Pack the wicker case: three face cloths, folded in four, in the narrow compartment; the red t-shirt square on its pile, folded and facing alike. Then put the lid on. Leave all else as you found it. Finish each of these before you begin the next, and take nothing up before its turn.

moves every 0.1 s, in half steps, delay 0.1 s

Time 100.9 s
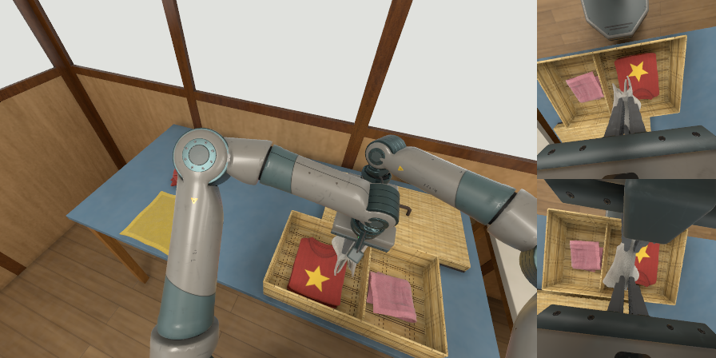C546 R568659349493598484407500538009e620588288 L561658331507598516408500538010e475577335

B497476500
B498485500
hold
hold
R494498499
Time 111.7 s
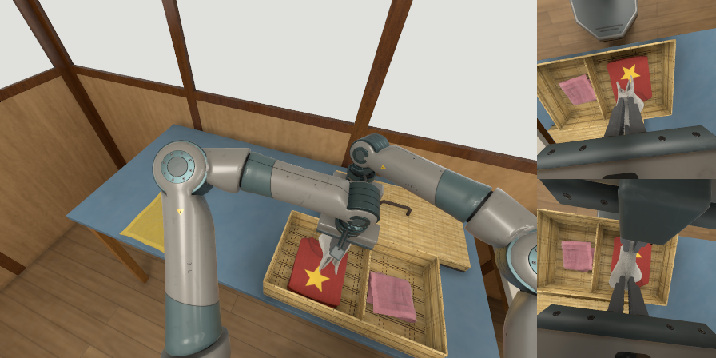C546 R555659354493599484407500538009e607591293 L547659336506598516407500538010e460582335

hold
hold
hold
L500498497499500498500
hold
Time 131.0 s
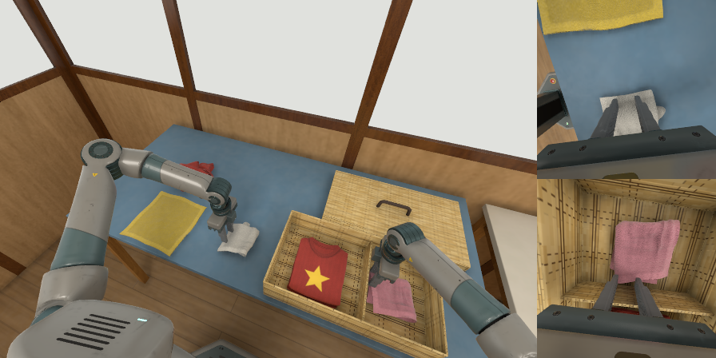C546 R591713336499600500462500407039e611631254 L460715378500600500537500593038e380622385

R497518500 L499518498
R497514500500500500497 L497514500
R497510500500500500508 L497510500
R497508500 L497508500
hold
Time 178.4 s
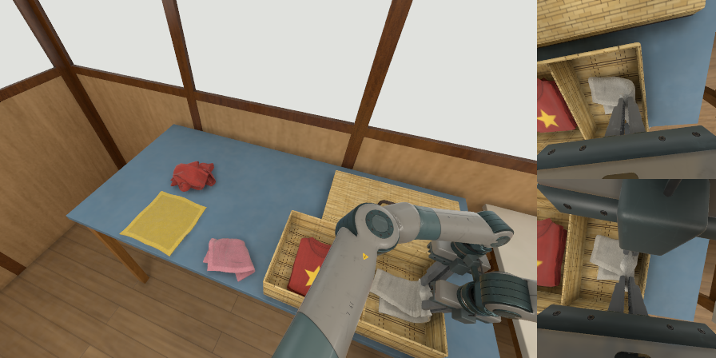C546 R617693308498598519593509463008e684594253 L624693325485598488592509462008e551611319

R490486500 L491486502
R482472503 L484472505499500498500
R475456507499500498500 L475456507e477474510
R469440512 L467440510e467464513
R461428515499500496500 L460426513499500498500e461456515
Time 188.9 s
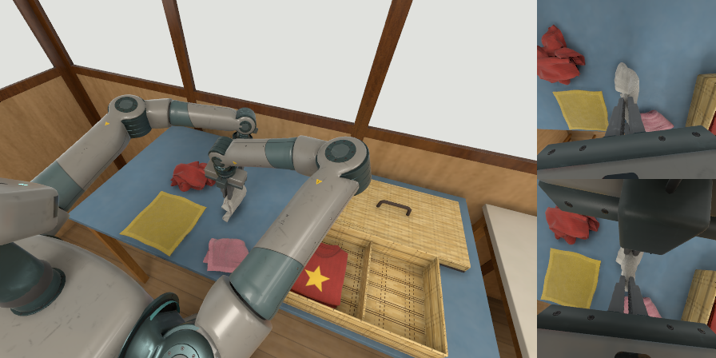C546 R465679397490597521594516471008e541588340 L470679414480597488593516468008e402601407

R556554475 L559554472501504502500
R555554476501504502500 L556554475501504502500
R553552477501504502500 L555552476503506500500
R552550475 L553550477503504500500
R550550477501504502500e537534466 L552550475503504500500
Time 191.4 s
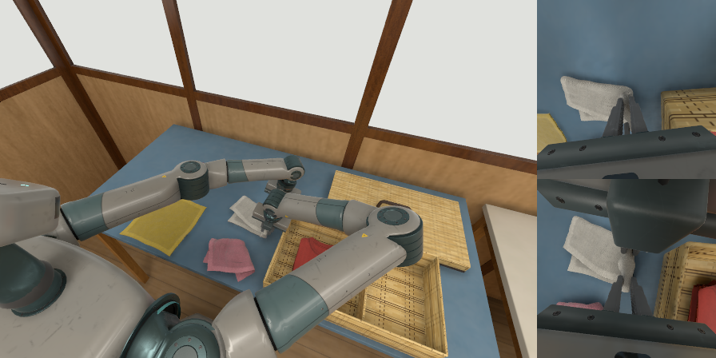C546 R499713384488596524591520465018e564611318 L504712401475596492590520462013e440636380

R498498497500500500493
R498498497500500500493
hold
R497498500500500500504
hold
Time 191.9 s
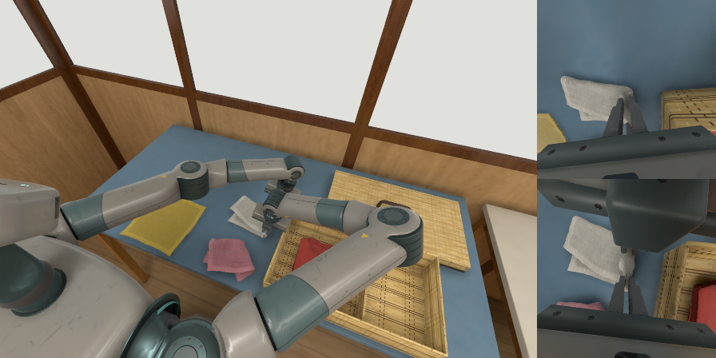C546 R499713383488596524591520465013e565611318 L504712401475596492590520462013e440636380

hold
hold
R497498500500500500513 L493498498500500500513
R494498499 L492498499
R493498500500500500506 L490498500500500500506
R491496502 L490494500
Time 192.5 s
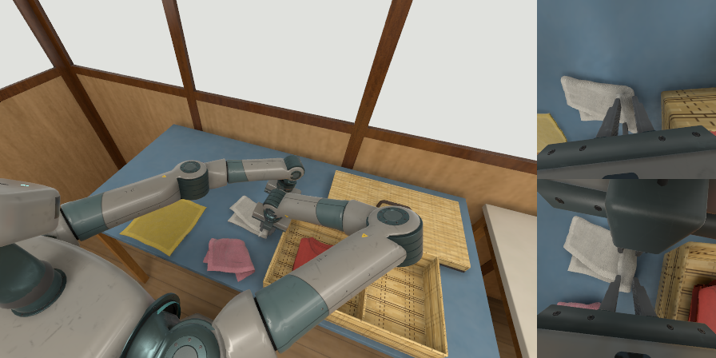C546 R498713384487596524591521465027e564611318 L504712401475596492590520462026e440636380

R491488502 L490488500499500498500
R490476503500500497500 L490476500499500496500
R487466503499500496500 L488466501498500494500
R486458501497500492500e485466519 L486456501498498494500
R487454503497500492500e481462522 L486456501497498492500
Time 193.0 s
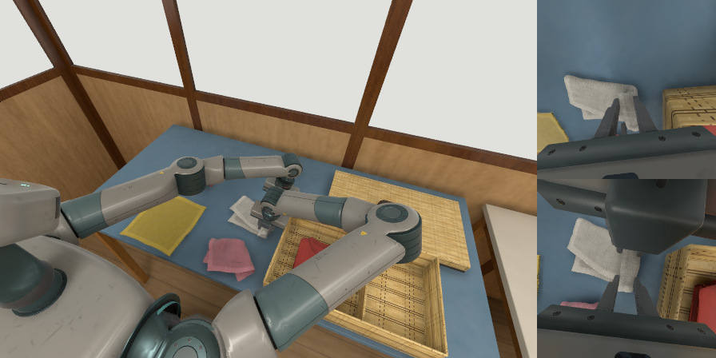C546 R497709384489597523592519465033e563608320 L503708401477597491591518462032e435634386

R490456503497500492500e483464518 L486462501
R491464502498502494500e487470513 L484470502498498494500
R494476499498502494500e490480510 L482482503498496494500
R496482495498504497500 L480490507499494496500
R498486491496508498500 L477496510500488497500
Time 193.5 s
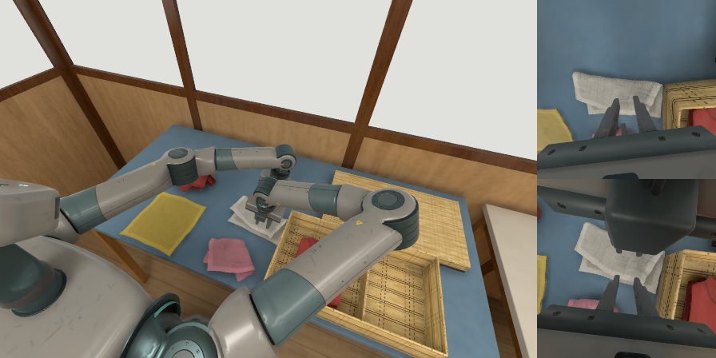C546 R495702385494597522592514464033e560601323 L500702402481598490592514463032e428632393

R499488488496512498500 L474498512503482498500
R499488486496514498500 L470498513505476496500
R498490484494518499500 L465498517506470498497
R498490481494520502500 L462498519506466498500
R500490480494524502500 L461498522509462498500
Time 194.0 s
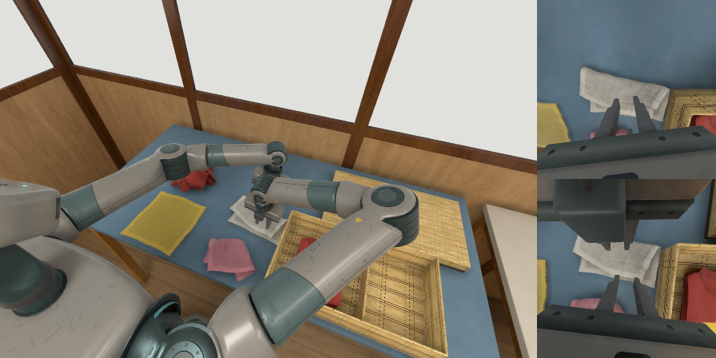C546 R495700382496598519588512455033e560600323 L494702405485598490597513479029e419633399

R500490477494526502500 L460498523509458498500
R500490477494528502500 L460498523509456498500
R499492476494530502500 L458498525509454498500
R500494477494530502500 L457498523509452498500e451502525
R500494477492530503500 L457498523509452498500e453500524
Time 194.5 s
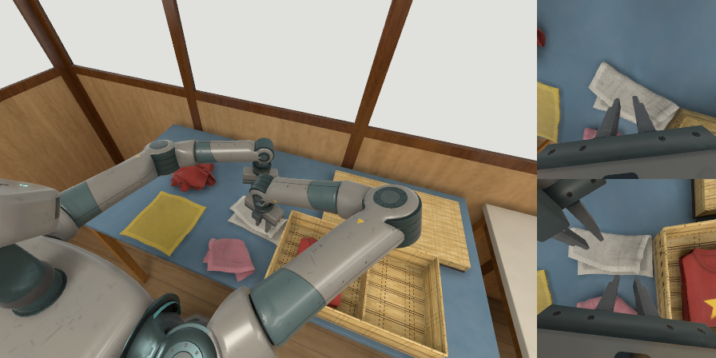C546 R496698378498599515577511437033e560599321 L486702411489599492599512511029e408635405

R501494479492532503500 L457498523509452498500
R500494480492532503500 L459498522506454498500
R498494481494532502500 L462498519506456498500
R499496486494530502500 L463498518506458498500
R499496488496530501500e495498506 L467498516506460498500
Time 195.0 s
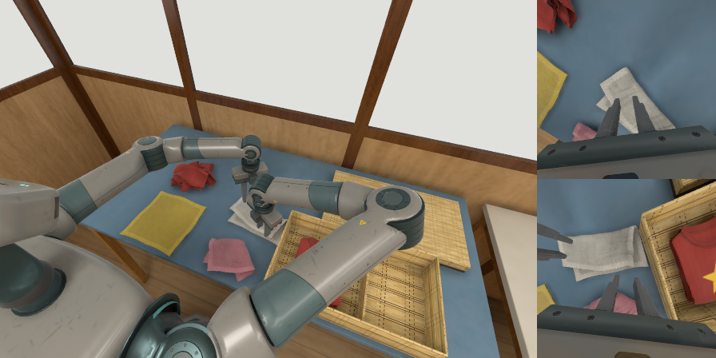C546 R496697374498599511560509421033e561599320 L478702415493600495589509544029e397635410

R498498491496530501500e496494505 L470498513506464498500
R496498495496528501500 L473500511503466498500
R496498498496530501500 L473502508503468498500
R494498502496530501500 L472504506503468498500
R494498505496534501500 L472508504503468498500
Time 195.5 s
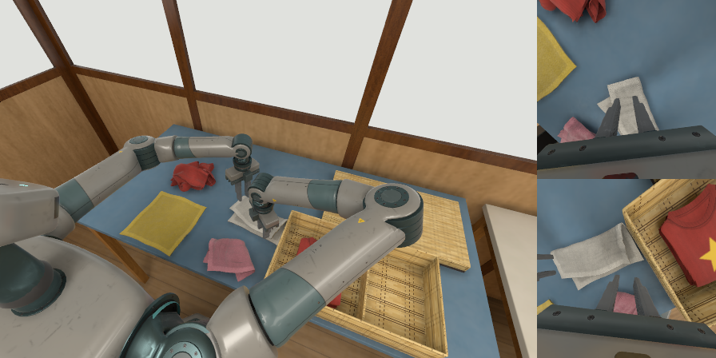C546 R496697373499600507541507409033e560598322 L472702418496600497575505566029e390637412

R492498506494536502500 L473512501503468498500
R490498507494536502500 L473516501503468498500
R490498507496536501500 L474518500503470498500
R489498509496536501500 L474518500503470498500e472512504
R489498509497536500500 L476518498503472498500
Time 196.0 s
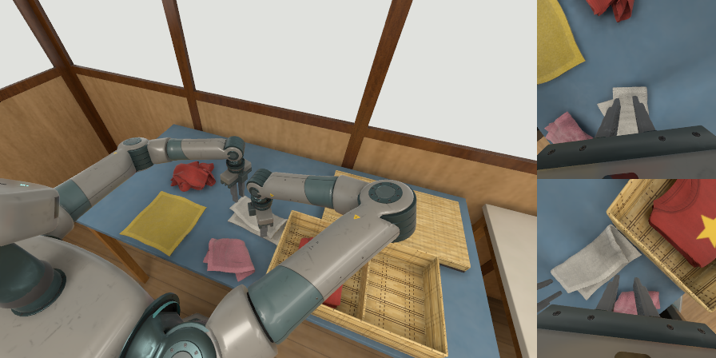C546 R495697374500600504516504401033e558598325 L467706419498600499557502582029e383640413

R489498509496534501500 L478518497502474499500
R490498507497530500500 L479518496502476499500
R492498506497524500500e488494514 L482516496500480497500
R492498503497520500500 L485512497500484497500
R494498502498516501500 L489508499502488499500
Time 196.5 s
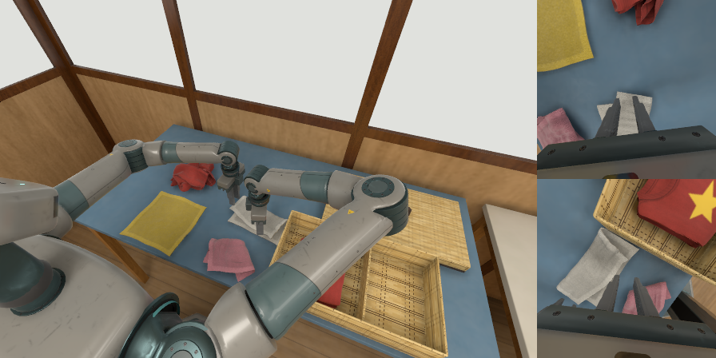C546 R493697376500600501494501400033e555597328 L463710418500600500542500591029e378643414

R494498502500510500500 L493504498500492500500
hold
hold
R499498498500500500500
hold
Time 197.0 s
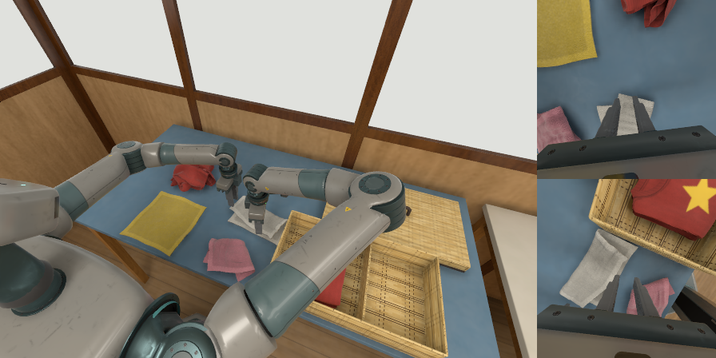C546 R492697377500600500488500401033e555597329 L462711418500600500537500593029e377643414

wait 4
L500498497
hold
hold
hold
L499502498
L499510498
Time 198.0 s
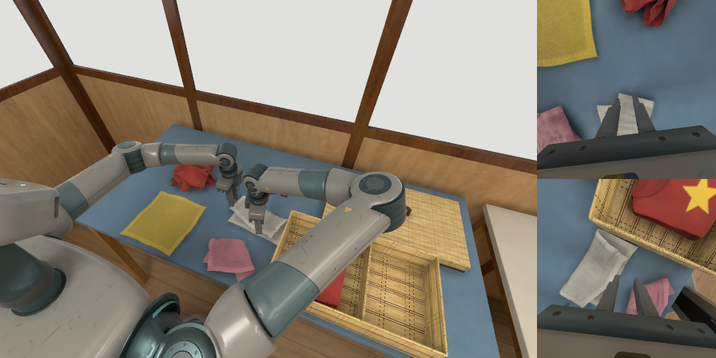C546 R493697377500600500488500401033e555597329 L462711418500600500537500593029e377644414

L499518498
L499526498
L500530497
L500532497
L500526497
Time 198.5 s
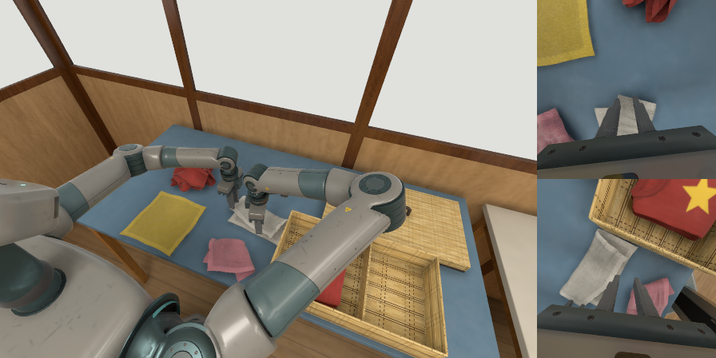C546 R493697377500600500488500401033e555597329 L463716418500600500537501593029e378647413

L499520498
L499510498502500499497
hold
hold
hold
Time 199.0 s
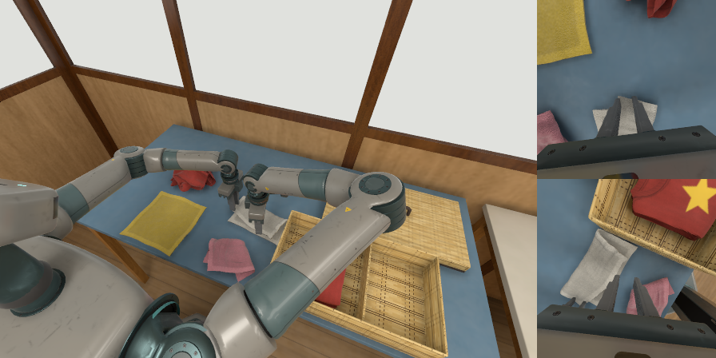C546 R492697377500600501488501401033e555597329 L463719418500600500537500593026e378648413

hold
hold
L496504498500500500495
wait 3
L496504498501500502495
hold
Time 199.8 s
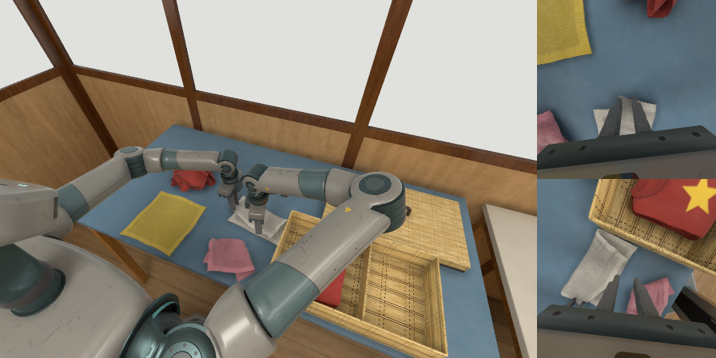C546 R492697377500600501488500401033e555597329 L463719418501600500538500593017e378648413

hold
hold
L497504500498500501495
hold
hold
